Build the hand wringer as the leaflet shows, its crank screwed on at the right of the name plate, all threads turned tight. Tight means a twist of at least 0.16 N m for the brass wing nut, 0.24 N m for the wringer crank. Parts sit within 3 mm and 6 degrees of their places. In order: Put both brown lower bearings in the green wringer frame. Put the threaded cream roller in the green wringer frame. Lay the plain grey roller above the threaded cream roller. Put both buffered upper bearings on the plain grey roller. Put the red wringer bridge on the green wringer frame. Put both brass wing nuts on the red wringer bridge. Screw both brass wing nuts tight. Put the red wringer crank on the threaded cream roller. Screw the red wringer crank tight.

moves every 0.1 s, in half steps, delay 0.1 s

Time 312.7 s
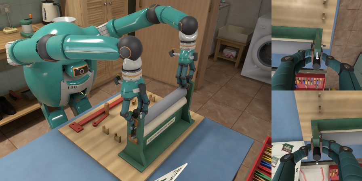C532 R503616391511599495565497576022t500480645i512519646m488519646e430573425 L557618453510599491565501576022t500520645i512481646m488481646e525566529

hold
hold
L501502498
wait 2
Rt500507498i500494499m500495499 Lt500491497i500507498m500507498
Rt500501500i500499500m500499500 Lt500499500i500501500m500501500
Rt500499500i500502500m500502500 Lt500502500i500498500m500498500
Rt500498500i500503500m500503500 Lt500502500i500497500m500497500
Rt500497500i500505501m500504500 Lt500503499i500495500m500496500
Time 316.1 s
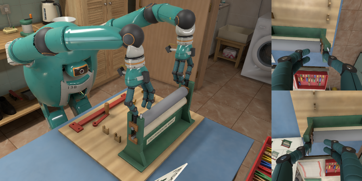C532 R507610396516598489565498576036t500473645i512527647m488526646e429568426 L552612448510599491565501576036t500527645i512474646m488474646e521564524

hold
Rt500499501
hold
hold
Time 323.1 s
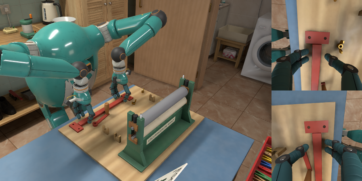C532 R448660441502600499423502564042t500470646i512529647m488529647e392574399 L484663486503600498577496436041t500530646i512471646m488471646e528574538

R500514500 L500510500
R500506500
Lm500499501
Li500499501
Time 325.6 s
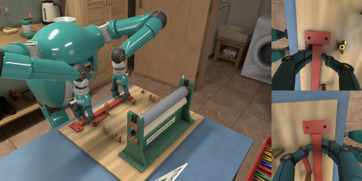C532 R448662441502600499423503564020t500482644i512519646m488519646e393575399 L484663486503600498577496436020t500519644i512482646m488482646e529575538

R505460498t500519492i500484494m500484494e488480506 L506462496
R514448494e490480506 L515448492
R529438485e496476509 L529436485
R544432479e504474511 L542430478
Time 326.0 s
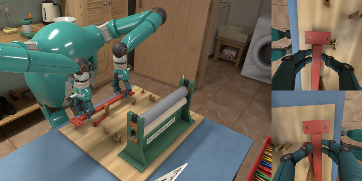C532 R450652440503600499423503564020t500482644i512519646m488519646e391571400 L486654484503600498577496436020t500519644i512482646m488482646e528571541

R555428473e514474513 L553428472
R563426466500502500500 L563426466500502500500
R568426464 L567426463
R570428465 L569424462
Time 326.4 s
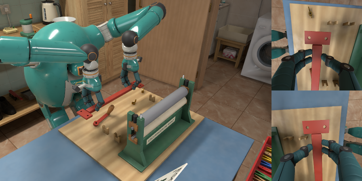C532 R462637434502600499424502565020t500482644i512519646m488519646e394566403 L498638478503600498576497435020t500519644i512482646m488482646e528566546

R571426463 L569424462
R571428463498502499500 L568424464500502500500
R568430464 L567428463e486482482
R567432463 L564432460
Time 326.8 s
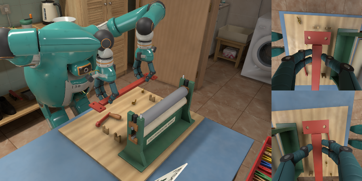C532 R477621427502600499424502565020t500482644i512519646m488519646e403563406 L514622470502600499576497435020t500519644i512482646m488482646e526564546

R563440462 L559438460t500480491m500515494
R559448460 L556446458
R551456463 L548456461
R540466468 L539466465
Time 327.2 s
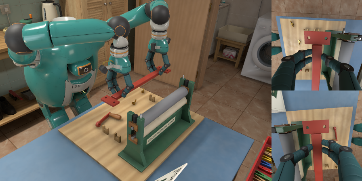C532 R490608418502600499424502565020t500482644i512519646m488519646e414561412 L527610462502600499576498435020t500519644i512482646m488482646e523561539

R529478476 L526476473
R519486483 L516484481
R511492490 L508490488
L503496495
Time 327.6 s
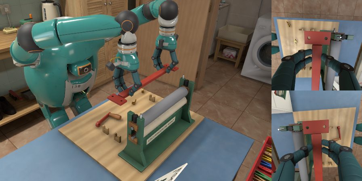C532 R495604414502600499424502565020t500482644i512519646m488519646e421561416 L532605457502600499576497435020t500519644i512482646m488482646e520561532

hold
hold
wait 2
R510498494498502499500 L507500490498502499500
R520498485496502498500 L520500481496502498500
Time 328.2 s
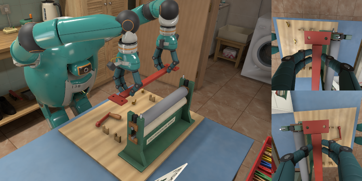C532 R496604413503600499424503565020t500482644i512519646m488519646e421561417 L533605457503600498576497435020t500519644i512482646m488482646e520561531

R537500474496502498500 L534502470495502497500
R548502465495502497500 L545504462494502495500
R551502463494502495500 L549504457494502495500
R548500465494502495500 L546504460495502497500
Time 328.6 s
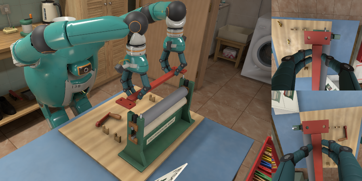C532 R504604407504600496425506566020t500482644i512519646m488519646e429563421 L541606450505600495575493434020t500519644i512482646m488482646e518564525

R538500472495500497500 L534502466495500497500
R527502482496500498500 L523504476
R516506490 L511506486
R508508497 L504508491500502500500
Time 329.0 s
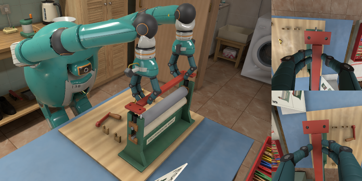C532 R511604401506600494425509566020t500482644i512519646m488519646e441569431 L549607445506600492575490434020t500519644i512482646m488482646e512568514

R503510499499500502500 L501510494
R502510501 L497512496502500501500
R503508504 L496508498502500501500
R502506501502500501500 L497508496
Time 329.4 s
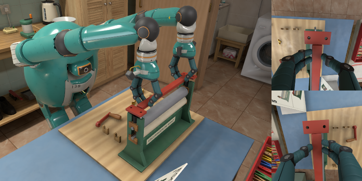C532 R511606401505600493425508566020t500482644i512519646m488519646e443571433 L549609444506600493575491434020t500519644i512482646m488482646e511569512

Lt500481492i500518492
hold
hold
hold
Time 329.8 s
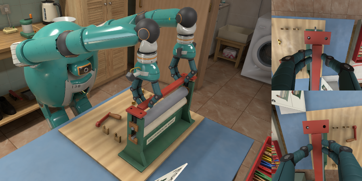C532 R511607401505600494425507566020t500482644i512519646m488519646e444572434 L549609444506600494575492434020t500519644i512482646m488482646e511570511

hold
R501502503 L496502498
R501506503 L498506499
R501510503 L499510497501500503500
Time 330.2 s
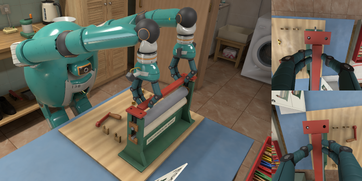C532 R511607401505600494425507566020t500482644i512519646m488519646e444572433 L549609444506600493575491434020t500519644i512482646m488482646e511570512

R501510503502502501500 L497512496
R502508501 L497512496
R503506504501500503500 L498508499502502501500
hold
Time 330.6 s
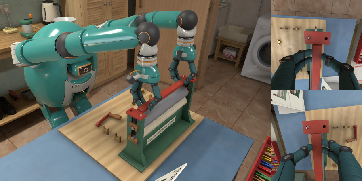C532 R511609401504600495425506566020t500482644i512519646m488519646e444573433 L549612444504600494575493434020t500519644i512482646m488482646e512571511

L496502498500500500500
hold
hold
R501502503t500514495i500488496m500488496 Lt500485494i500514495m500512496
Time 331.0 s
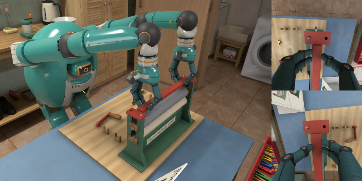C532 R511609401503600495425506566020t500482644i512519646m488519646e445573434 L549612444504600495575493434020t500519644i512482646m488482646e511572511

Rt500505499i500496499m500496499 Lt500495499i500505499m500504499
Rt500499500i500501500m500501500 Lt500501500i500499500m500499500
Rt500498500i500502500m500502500 Lt500502500i500498500m500498500
Rt500498499i500504500m500504500 Lt500502499i500497500m500496500
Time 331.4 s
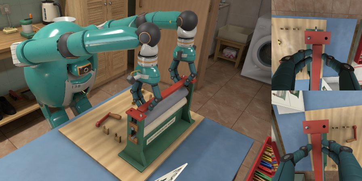C532 R511610401503600495425506566024t500479645i512520646m488520646e445573434 L549612444504600494575493434023t500521645i512481646m488481646e511572511

Rt500497499i500504500m500504500 Lt500503500i500496500m500496500
Rt500494500i500505500m500506500 Lt500505500i500494500m500494500
Ri500504500 Lt500505500
Ri500503500 Lt500504500
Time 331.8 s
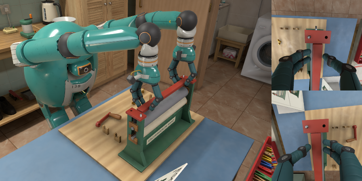C532 R512610401503600495425506566032t500475645i512524646m488525646e445573434 L549612444504600494575493434032t500525645i512476646m488476646e511571511

Lt500502501i500498501m500498501
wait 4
R500498500
hold
hold
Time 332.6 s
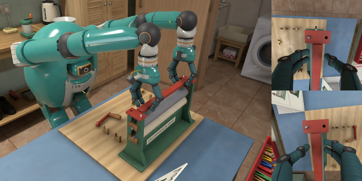C532 R511610401503600495425506566037t500473645i512527646m488527646e445573434 L549612444504600494575493434038t500528646i512473647m488473647e511572511

hold
R500494500499500497500 L500494500
R500488500 L500488500498500499500
R498480499497500496500 L498476499497500496500
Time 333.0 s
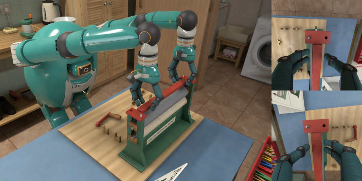C532 R512609401504600495425507566037t500473645i512527646m488527646e444573433 L549611444504600494575493434038t500528646i512473647m488473647e511571511

R501478503495500496500 L499468502497500496500
R500474500495500496500 L499464502495500496500
R498478499495500496500 L498466499495500496500
R500484500497500496500 L500472500495500496500
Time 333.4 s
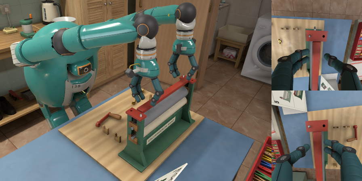C532 R512604401507599492426511566037t500473645i512527646m488527646e442569432 L549604444507599491574489434038t500528646i512473647m488473647e510568512

R500490500499500497500 L498478499497500496500
L500488500
R500498500
hold
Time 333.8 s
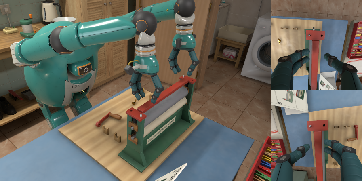C532 R512602401509599491426513566037t500473645i512527646m488527646e440567431 L549601444509599490574486434038t500528646i512473647m488473647e510566513

hold
L500500500 B500500501
B501500507
B502500516
B503499519
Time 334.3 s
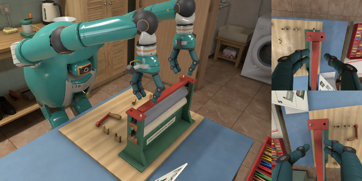C532 R513602402509599491425513565037t500473645i512527646m488527646e441567431 L550601446509599490575486435038t500528646i512473647m488473647e510566513

B502499512
hold
hold
hold
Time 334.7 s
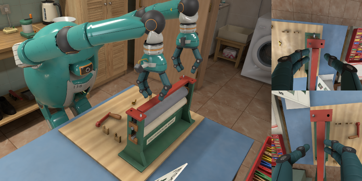C532 R518602405509599491423513563037t500473645i512527646m488527646e445567432 L553601449510599490577486438038t500528646i512473647m488473647e511566516

hold
hold
hold
hold
R489500508t500503500i500496500m500496500 L489500508t500495500i500505500m500505500
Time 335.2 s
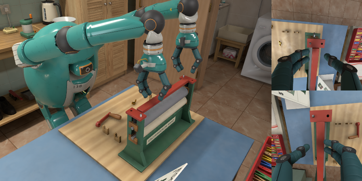C532 R518602405509599491423513563037t500473645i512527646m488527646e445567432 L553601449510599490577486438038t500528646i512473647m488473647e511566516

R480500519502500501500t500504500 L480502519502498501500t500494500i500506500m500506500
R464500534i500496500m500496500 L466502534501494503500t500499500i500501500m500501500
R453504546504498502500t500501500i500499500m500499500 L451508545501492503500t500494498i500505498m500505498
R448514562503498504500t500507499i500494499m500494499 L444520562503492504500t500498500i500502500m500502500
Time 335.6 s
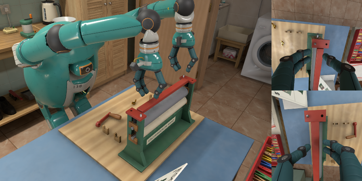C532 R513602409509599492423512563030t500476645i512523646m488524646e437564425 L549601453509599491578487439029t500524646i512477647m488477647e516563525

R452526577503498504500t500501500i500499500m500499500 L439536571502492505500t500498500i500502500m500502500
R467542586505498504500t500507498i500494499m500494499 L447554574502490505500
R482554589t500498501i500501501m500500501 L453566575504488506500
R492566591505500504500 L459578576505488507500
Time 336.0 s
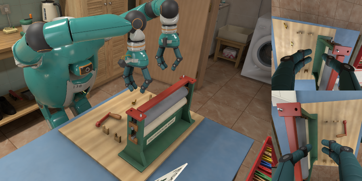C532 R504607424507600493422510562024t500479644i512520646m488521646e427561417 L537608467508599493582489444026t500522645i512479647m488479647e524562545

R497568589506500505500 L462580575504490506500
R500570591506498505500i500501500m500501500 L463582573504490506500e514516567
R500570591 L463580573505490504500
R500570591504498502500e535514524 L461580572505490504500
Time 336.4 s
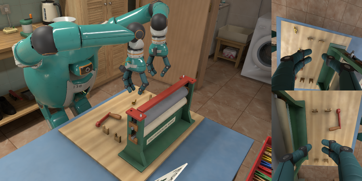C532 R503622444504600496421505562026t500478645i512521647m488521647e431564419 L528625483505600496587493452026t500522645i512479647m488479647e528566561

R500570591505498503500 L461582572504490506500
R500568591505498503500 L463578571504490506500
R500568589505498504500 L465572568505490504500
R499560580 L471560555503492504500
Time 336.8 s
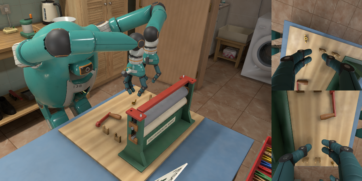C532 R503637464502600499421502561026t500478645i512521647m488521647e440568425 L519642499502600498591497458026t500522645i512479647m488479647e530571573

R498552568504500502500 L477548542501494503500
R499538548 L485530526501496503500
R500526531502498501500 L491516514
R501512516 L497506505
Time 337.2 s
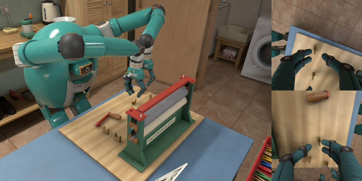C532 R502648479500600501420499561026t500478645i512521647m488521647e447573431 L514653508500600500593500463026t500522645i512479647m488479647e531575579

hold
hold
hold
hold
R500506500 L500506500
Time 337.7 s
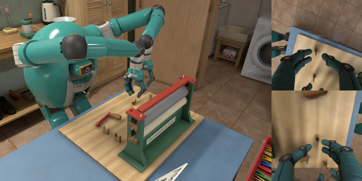C532 R503650481500600501420499560026t500478645i512521647m488521647e448574432 L514653509500600500593500463026t500522645i512479647m488479647e531575580

R498514499 L500514500
R499526497 L498526499
R499534497 L498532499
R500540500 L500536500e504510491
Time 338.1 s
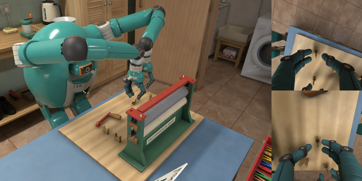C532 R502654480500600501420499560026t500478645i512521647m488521647e449576432 L513657509500600500593500463026t500522645i512479647m488479647e531576579

R500538500 L500534500e503508488
R498534499 L500526500
R500524500 L500518500
R499516502 L500510500
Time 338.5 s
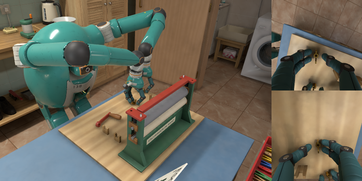C532 R502661480500600501420499560026t500478645i512521647m488521647e450580432 L513664509500600500593500463026t500522645i512479647m488479647e532579577

R500508500 L500506500
hold
hold
hold
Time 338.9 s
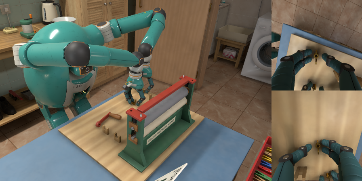C532 R502662480500600501420500560026t500478645i512521646m488521646e450581432 L513664509500600500593500463026t500522645i512479646m488479646e532579577

hold
R500502500 L500502500
R500498500t500503500i500496500m500496500 L500500500t500496500i500503500m500503500
Rt500504500m500495500 Lt500495500i500504500m500504500
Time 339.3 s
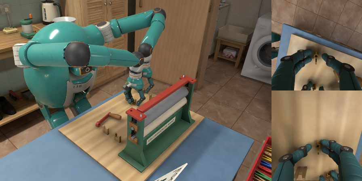C532 R502662480500600501420499560026t500478645i512521646m488521646e450581432 L513664509500600500593500463026t500522645i512479646m488479646e532579577

R500498500t500505500i500495500 Li500505500m500505500
Rt500504500i500495500m500495500 Lt500495500i500505500m500505500
Rt500504500i500495500m500495500 Lt500495500i500505500m500505500
Rt500504500i500495500m500495500 Lt500495500i500505500m500505500
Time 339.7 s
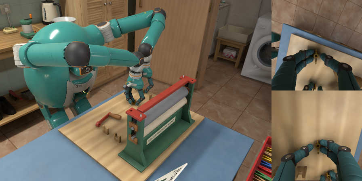C532 R502662480500600501420499560015t500483645i512515646m488515647e450581432 L513664509500600500593500463016t500517646i512484646m488484646e532579577

Rt500504500i500495500m500495500 Lt500494500i500505500m500505500
Rt500504500i500495500m500495500 Lt500494499i500505500m500505500
Rt500504500i500495500m500495500 Lt500494499i500505500m500505500
Rt500501500i500499500m500499500 Lt500498499i500505500m500501500
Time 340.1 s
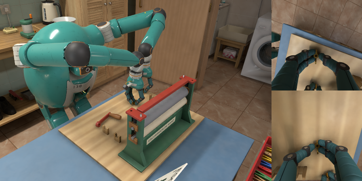C532 R502662480500600501420499560007t500487645i512511647m488510647e450581432 L513664509500600500593500463007t500513646i512489647m488489647e532579577

Rt500504498i500497498m500497498 Lt500496498i500502499m500502499
Rt500507496i500495497m500495497 Lt500492497i500504498m500505498
Rt500510496i500493497m500493497 Lt500488495i500506496m500508496
Rt500509496 Li500506497
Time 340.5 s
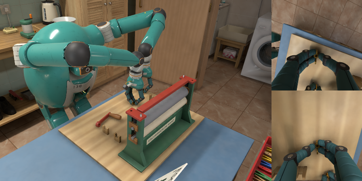C532 R502662480500600501420499560005t500488645i512510646m488510646e450581432 L513664509500600500593500463005t500512646i512491647m488489647e532579577

L500500500i500507497
Lm500508497
Ri500493497
hold
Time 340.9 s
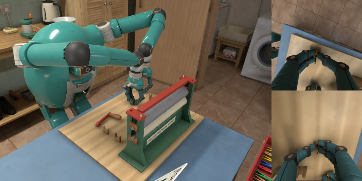C532 R502662480500600501420499560004t500488645i512510646m488509646e450581432 L513664509500600500593500463004t500512645i512491646m488489646e532579577

hold
hold
Lt500492497i500505498m500508497
Lt500493498i500504499m500507498
R500498500
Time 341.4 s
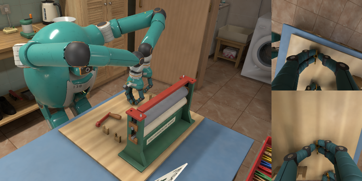C532 R502662480500600501420499560004t500488645i512510646m488509646e450581432 L513664509500600500593500463004t500512645i512491646m488489647e532579577

Lt500493497
R500500500 Li500505498
hold
hold
